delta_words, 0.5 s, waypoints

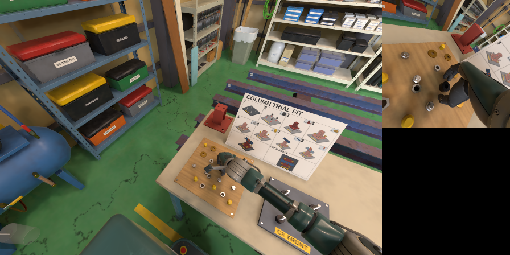R 147 677 336, 0 100 0, -1 0 100, 45, tips 15 17 124, 24 76 125, 7 77 125, -10 40 66, -21 39 60. Base. Head 32 48. Camera 1560, 0 75 67, 100 0 0

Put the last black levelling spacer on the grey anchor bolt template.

R right 1 tipaway 0 close 10t500505500i500495500m500495500r500500499l500500499 B500500500
